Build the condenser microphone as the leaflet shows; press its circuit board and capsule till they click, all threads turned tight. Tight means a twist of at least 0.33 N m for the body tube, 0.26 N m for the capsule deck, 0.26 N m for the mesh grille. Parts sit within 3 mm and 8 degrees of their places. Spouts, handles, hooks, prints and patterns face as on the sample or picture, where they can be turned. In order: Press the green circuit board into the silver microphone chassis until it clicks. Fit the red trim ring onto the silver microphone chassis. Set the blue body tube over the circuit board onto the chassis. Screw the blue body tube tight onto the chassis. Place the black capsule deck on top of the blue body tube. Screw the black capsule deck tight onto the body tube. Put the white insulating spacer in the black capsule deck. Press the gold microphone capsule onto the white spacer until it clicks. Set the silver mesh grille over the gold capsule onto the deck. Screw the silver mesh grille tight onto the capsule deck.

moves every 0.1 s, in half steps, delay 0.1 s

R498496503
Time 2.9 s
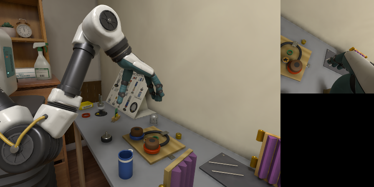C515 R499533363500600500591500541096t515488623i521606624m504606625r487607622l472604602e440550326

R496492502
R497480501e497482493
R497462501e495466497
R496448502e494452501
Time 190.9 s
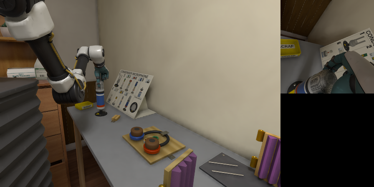C515 R436549488499600500504500600043t514518624i524576626m506576626r490540564l479539558e430537395

R498496499498604499500r500500497l501500497
R498496499499604497500r500500497
R498496499499604497500t503517497r500500497l500500498
R498496499501606498500t503517497m499492498r500500497l500500498
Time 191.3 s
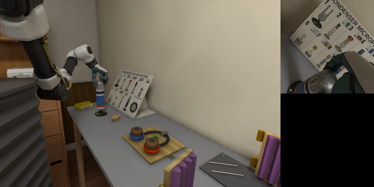C515 R436549488499600500569501572042t514518624i524575625m507575625r491540561l479539555e414534397

R498496499501604498500
R498494499499596497500r500501498l500501498
R498494499498586499500
R498494499500568500500
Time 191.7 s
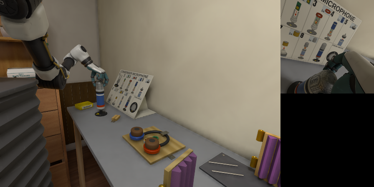C515 R435549488500600500598500519042t514518624i524575625m506575625r491540558l479540553e408525407

R500494500501550498500r499501499l500501499
R500494500499526497500
R501494498498510499500
Rt504517497r500502499l500501499
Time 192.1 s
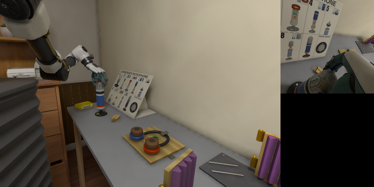C515 R435549488501600500598499482042t514518624i524575625m506575625r490541557l478541552e408518414

hold
hold
R500494500500496500500t502509499i500496499m500496499
R500496500500490500500t499500500i500499500m500500501r500499500l500499501
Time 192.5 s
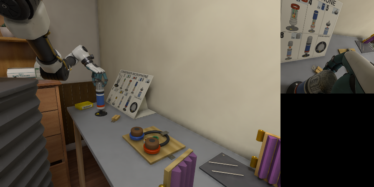C515 R435549488500600500598500482042t515518624i524575625m506575625r490543556l478542551e409517414

R500496500500476500500t500498500i500502500m500502500
R498496499500458500500t500496500i500504500m500504500
R498498496500436500500t500496500i500505500m500505499
R498498496500416500500t500497500
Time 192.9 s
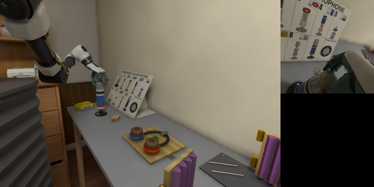C515 R435549489500600500600500503049t514514624i524578625m505578625r490542556l478541552e408521412

R498498496500404500500t500499500r500499502l501499502
R499496497500398500500r500499506l501499504
R499496497500394500500t501501500m501501500r500499505l500499503
R498496499500394500500l501498503
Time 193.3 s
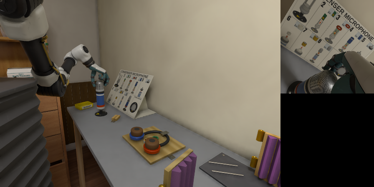C515 R436549489500600499576500565053t514512624i524581625m506580625r490541560l478540554e410531401

R498498499500394500500r500500502l501498503
R498498499500394500500r500500502
R499496497500394500500r500500502
R498496496499396502500r500500502l500500501
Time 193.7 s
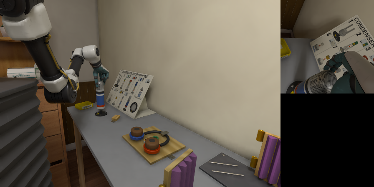C515 R436549489501600500512500599053t515513624i524581625m506581625r490540563l479538558e423537395

R498496496499404502500r500500502
R497496498501414503500r500500502l500501501
R498496499501432503500
R499496497499452502500l500501501
